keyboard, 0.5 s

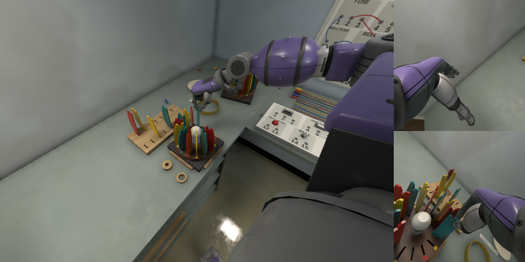R 10 394 459, -10 99 3, -94 -10 33, 0, tips 16 41 123, 19 54 126, 6 46 63, -10 44 56. L -462 147 45, 0 100 0, 65 0 -76, 96, tips 15 12 123, 21 -106 124, 4 -106 125, -13 -107 122. Base. Head -41 49. Camera 558, 0 76 65, 100 0 0

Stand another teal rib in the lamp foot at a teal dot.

R> a2 r27 q1 thumb -1 -11 1 index -2 11 2
